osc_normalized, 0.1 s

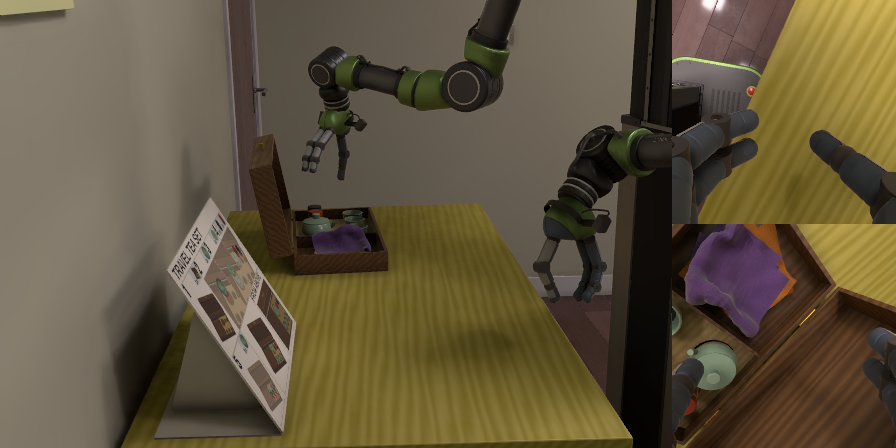R 407 -570 208, 30 17 -94, 72 60 34, 117, tips 0 -68 146, 12 67 147, -12 65 147. L 201 139 128, 10 23 -97, 99 7 12, 36, tips 0 27 145, 12 -26 147, -12 -26 147. Base. Camera 907 1259 619, -26 -92 -27, -96 28 -3

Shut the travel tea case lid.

[0.089, -0.003, 0.065, 0.016, -0.079, -0.249, -1.00, 0.000, 0.000, 0.000, 0.000, 0.000, 0.000, 0.000, 0.000, 0.000, 0.000, 0.000, 0.000, 0.000, 0.000, 0.000, 0.42, 0.000, 0.000, 0.000, 0.000, 0.000, 0.000, 0.000, 0.000, 0.000, 0.000, 0.000, 0.000]
